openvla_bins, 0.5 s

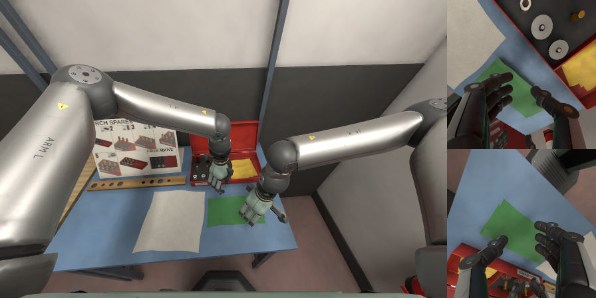R 113 234 566, -8 67 74, -70 49 -52, 46, tips 0 -32 145, 23 30 147, 0 31 147, -23 31 147. L -3 152 647, 4 75 66, 70 -49 52, 30, tips 0 25 145, 23 -23 147, 0 -23 147, -23 -23 147. Base. Head 0 45. Camera 670, 0 -70 -71

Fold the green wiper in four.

123 132 121 132 142 143 94 128 128 128 128 128 128 128 128 128 128 128 128 133 127 126 127 144 140 61 128 128 128 128 128 128 128 128 128 128 128 128 128 128 128 128 128
